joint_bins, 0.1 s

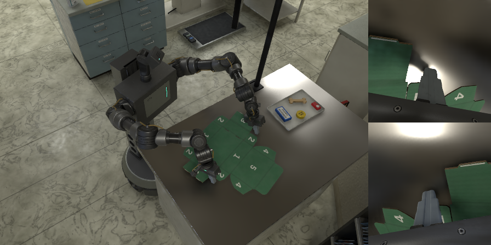R joints 119 13 -116 66 -70 16 53, 712 -185 18, 38 1 -93, -93 -1 -38, 0. L joints 120 18 -117 68 -70 15 52, 710 225 17, 38 1 -92, 92 1 38, 0. Torso joints 616. Base. Camera 1059 -792 1423, -40 45 -80, 75 66 -1

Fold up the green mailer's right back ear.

127 125 128 124 128 129 128 1 127 125 128 125 128 129 128 1 128 128 128 128
